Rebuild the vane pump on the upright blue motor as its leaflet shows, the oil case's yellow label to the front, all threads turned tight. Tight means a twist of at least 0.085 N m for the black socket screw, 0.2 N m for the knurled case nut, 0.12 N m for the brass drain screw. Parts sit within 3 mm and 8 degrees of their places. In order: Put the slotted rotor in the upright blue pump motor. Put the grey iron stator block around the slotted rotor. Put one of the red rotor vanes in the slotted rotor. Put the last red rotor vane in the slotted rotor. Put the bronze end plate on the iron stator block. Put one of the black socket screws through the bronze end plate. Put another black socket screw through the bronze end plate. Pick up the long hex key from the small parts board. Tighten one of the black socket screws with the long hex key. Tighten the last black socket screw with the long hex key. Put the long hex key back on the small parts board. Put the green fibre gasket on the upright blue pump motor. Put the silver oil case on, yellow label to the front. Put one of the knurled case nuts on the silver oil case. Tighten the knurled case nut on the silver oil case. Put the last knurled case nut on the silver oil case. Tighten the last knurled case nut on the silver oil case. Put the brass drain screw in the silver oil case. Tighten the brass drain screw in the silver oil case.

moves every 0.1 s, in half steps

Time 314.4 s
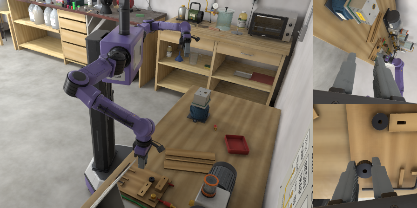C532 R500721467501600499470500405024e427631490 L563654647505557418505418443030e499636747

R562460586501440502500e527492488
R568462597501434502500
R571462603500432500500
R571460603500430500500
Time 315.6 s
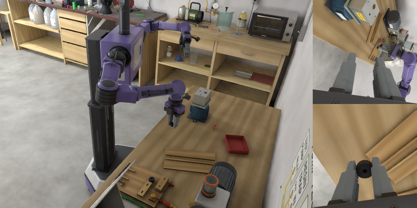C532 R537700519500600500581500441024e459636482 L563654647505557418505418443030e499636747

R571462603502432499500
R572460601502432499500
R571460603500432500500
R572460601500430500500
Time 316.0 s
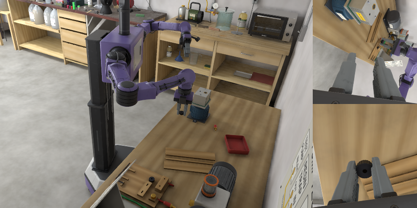C532 R548694534500600500596500473024e480638485 L564654647505557418505418443030e499636747

R572460601500430500500
R572460601502432499500e606488555
R571460603502432499500
R571460603502432499500
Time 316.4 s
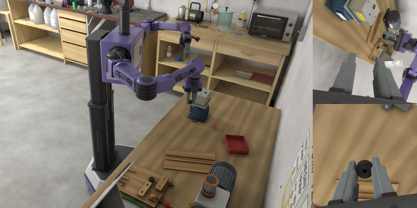C532 R562686554499600500598500520024e499635495 L564654647505557418505418443030e499636747

R571460603502430499500
R569460601502432499500
R568462597502434499500
R562466589500440500500
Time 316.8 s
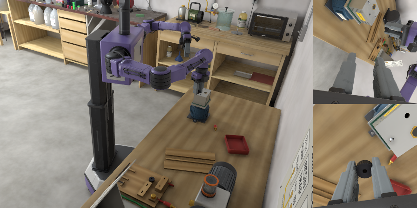C532 R572680570499600500584501554024e515629509 L564654647505557418505418443030e499636747

R553478573500450497500
R539492556500462497500
R524510532502476499500
R513522515e511520517
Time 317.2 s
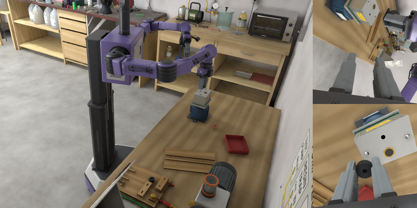C532 R580678581499600500567501574024e522626521 L564654647505557418505418443030e499636747

R505520503502496499500e503516503
Re503514500
Le500502500
hold
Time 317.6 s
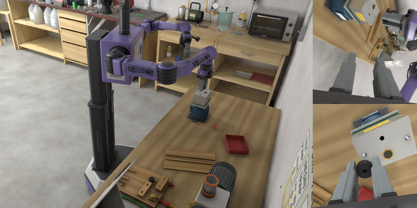C532 R581680582500600501566500575024e523629521 L564654647505557418505418443030e499636747

hold
hold
R500500500
hold
R498508501498500501500
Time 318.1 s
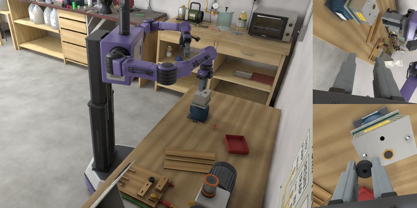C532 R581681582500600501566500575024e523630521 L564654647505557418505418443030e499637747

R497518503
R495530504
R497532503
R497526500
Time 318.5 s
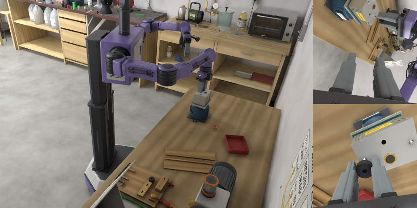C532 R580685582499600500566501575024e523631521 L564654647505557418505418443030e499637747

R499514498
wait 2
R500500500
hold
R500502500
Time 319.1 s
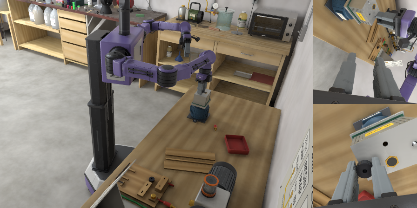C532 R580687582499600500566501575024e523632521 L564654647505557418505418443030e499637747

R500504500
R500506500
R500508500
R500510500
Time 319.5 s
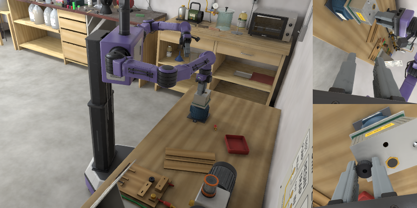C532 R580688582499600500566501575024e523633521 L564654647505557418505418443030e499637747

R500512500
hold
R500500500
hold
hold
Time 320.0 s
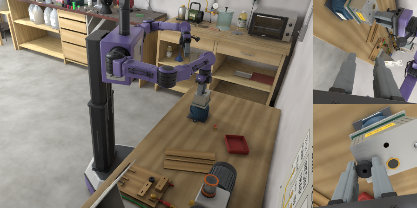C532 R580689582499600500566501575024e523633521 L564654647505557418505418443030e499637747

hold
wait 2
R498500501499530498500
R498500501500566497500
R498500501500604497500
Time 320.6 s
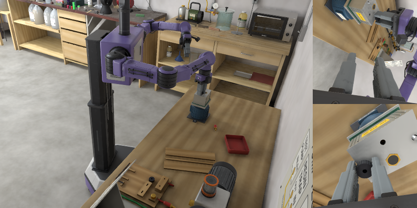C532 R580689582500600499581500558024e523634521 L564654647505557418505418443030e499637747

R498500501500626497500
R498500501502640499500e500534503
R498500501502644499500 Le500500500
R498500501502646499500
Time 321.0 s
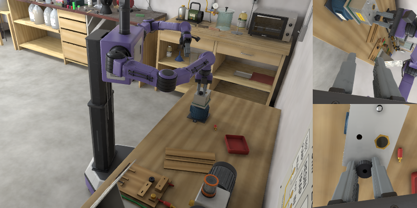C532 R580689582500600499600500491024e523638521 L564654647505557418505418443030e499636747

R498500501502646499500
R500500503502646499500
R500500503500646497500
R498500501500646497500
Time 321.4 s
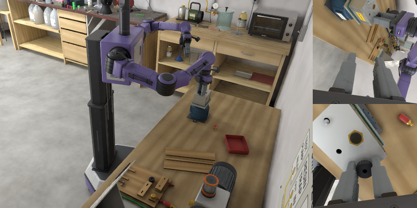C532 R580689582500600500557500418024e523644522 L564654647505557418505418443030e499637747

R498500501500646497500
R498500501502644499500
R498500501502644499500
R498500501502646499500e497542515
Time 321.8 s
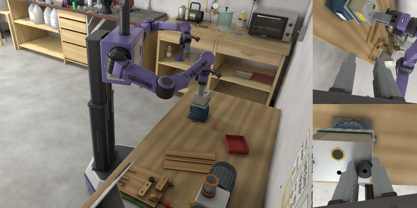C532 R580689582500600499464500407024e522649523 L564654647505557418505418443030e499637747

R498500501502646499500
R498500501502646499500
R498500501502646499500
R498500501502646499500
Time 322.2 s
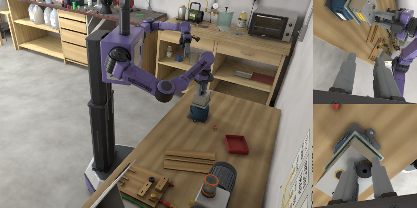C532 R580689582500600499409500458024e522655526 L564654647505557418505418443030e499637747

R498500501502646499500
R498500501502646499500e496520508
R498500501502642499500e498510504
R498500501502628499500
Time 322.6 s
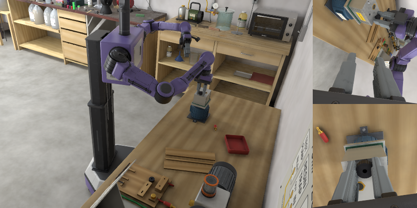C532 R580689582500600499410500543024e522659528 L564654647505557418505418443030e499637747

R498500501502606499500
R498500501500568497500
R498500501500534497510
hold
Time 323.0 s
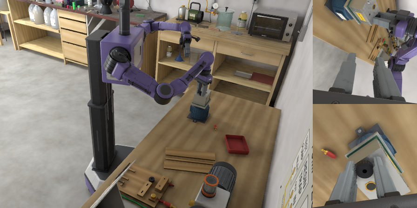C532 R580689582501600499441501581034e521661529 L564654647505557418505418443030e499637747

hold
hold
R500500500500494500500
R500500500500468500500
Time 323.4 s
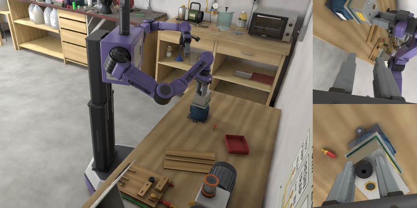C532 R580689582501600500440501580034e521661529 L564654647505557418505418443030e499637747

R500500500498436501500
R500500500498400501500
R500500500498378501500
R500500497500364500500
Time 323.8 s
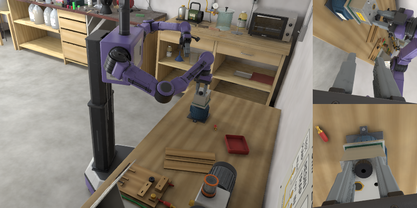C532 R580689582500600499409501542034e522657527 L563654647505557418505418443030e499637747

R500498497500360500500
R499498498500360500500
R500498500498360501500
R500500500498360501500
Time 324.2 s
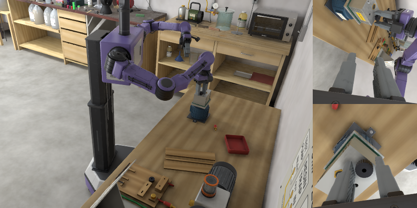C532 R580689582501600499413500450034e522651524 L563654647505557418505418443030e499637747

R500500500498360501500
R500500500501360502500
R500498500501358502500
R500498500500358500500
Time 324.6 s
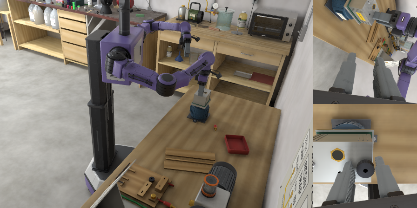C532 R580689582500600500480500402034e523645522 L564654647505557418505418443030e499637747

R500500500500360500500e500474494
R500500500500360500500
R500500500498360501500
R499500498498358501500
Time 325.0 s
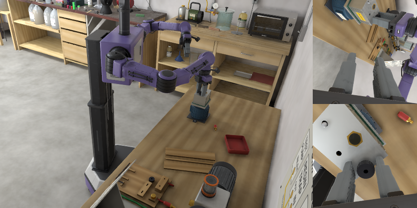C532 R580689582500600499551499414034e523640521 L564654647505557418505418443030e499637747

R500498500500358500500
R500498500500360500500e500476497
R500498500500360500500
R499500498498360501500
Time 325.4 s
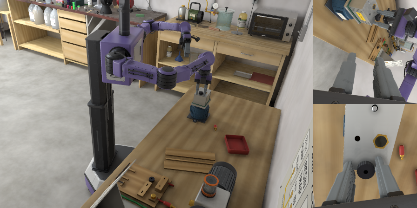C532 R580689582501600499600499492034e523635521 L563654647505557418505418443030e499637747

R500500500498358501500
R500500500498358501500e500478503
R500500500500358503500 Le500498500
R500498500500360503500
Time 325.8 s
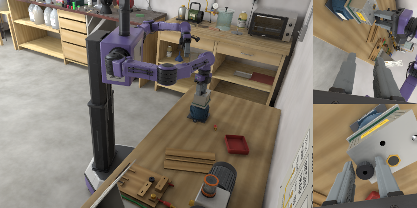C532 R580689582500600499571500570034e523630521 L564654647505557418505418443030e499638747

R500498500500362500500e500482500
R499502498500376500500
R499500498500396500500
R500500500498434501500
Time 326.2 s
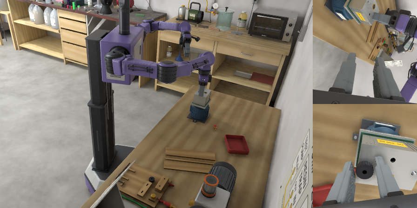C532 R580689582501600500514500599034e523627521 L563654647505557418505418443030e499636747

hold
R501500502500492500500
R500500500
hold
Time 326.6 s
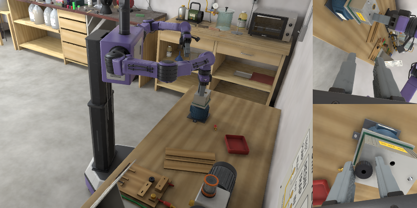C532 R580689582500600500499500600034e523627522 L564654647505557418505418443030e499636747

R499498498500500500483
hold
hold
hold
R500500503500506500500
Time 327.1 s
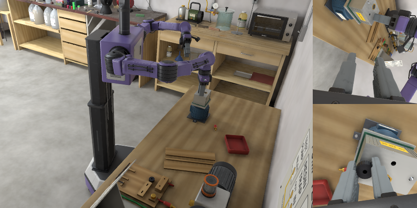C532 R580689582500600499499501600024e523626522 L564654647505557418505418443030e499636747

R500500503500530500492
R500500503500562500500
R498500501502598499500
R498500501502622499500e499520496
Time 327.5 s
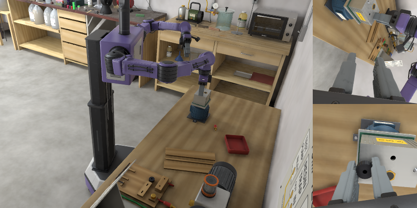C532 R580689582500600499529501596024e523627522 L564654647505557418505418443030e499636747

R498500501502636499500
R498500501502638499500
R498500501502640499500e502526499
R498500501502640499500
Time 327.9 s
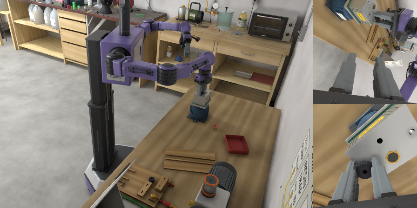C532 R580689582500600499590500544024e523631521 L564654647505557418505418443030e499637747

R498500501502640499500
R498500501502640499500
R498500501502640499500e499532498 Le498500501
R498500501502640499500
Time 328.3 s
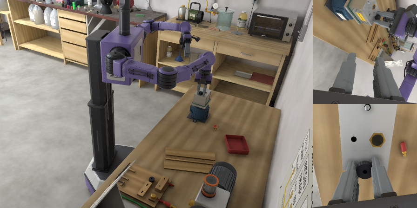C532 R580689582500600499593500463024e523635521 L564654647505557418505418443030e499637747

R498500501502640499500
R498500501502640499500
R498500501500640500500e498534504
R498500501500640500500
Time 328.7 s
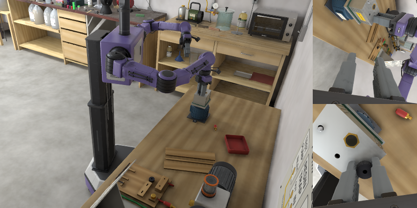C532 R581689582500600500534500406024e523640521 L564654647505557418505418443030e499637747

R497500503500640500500
R497500503502640499500
R497500503502640499500
R497500503502640499500
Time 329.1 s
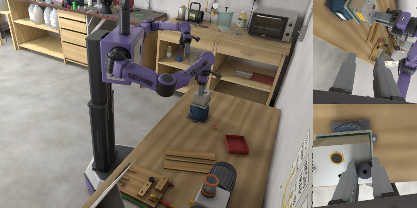C532 R581689582501600499453500412024e522646522 L564654647505557418505418443030e499636747

R497500503502640499500e499536511
R497500503502640499500
R497500503502640499500
R497500503502640499500
